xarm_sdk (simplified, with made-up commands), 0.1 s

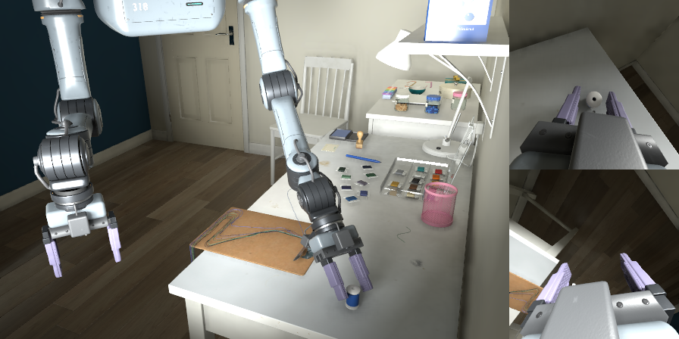R 447 -294 150, 0 0 -100, 0 -100 0, 94. L 630 183 42, 71 1 -71, 1 -100 0, 50. Base. Camera 1200 -269 611, -85 36 -39, 41 91 -4
right.set_servo_cartesian([447.4, -294.3, 149.7, 180.0, 0.0, 0.0])
right.set_gripper_position(850)
left.set_servo_cartesian([629.9, 183.0, 41.7, -179.7, -44.9, 0.2])
left.set_gripper_position(450)
base.move(0.0, 0.0, 0.0)

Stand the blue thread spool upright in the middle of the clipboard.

right.set_servo_cartesian([447.4, -294.5, 149.7, 180.0, 0.0, 0.0])
left.set_servo_cartesian([633.1, 182.6, 37.8, -179.8, -44.8, 0.2])
base.move(-0.3, 0.1, 0.0)
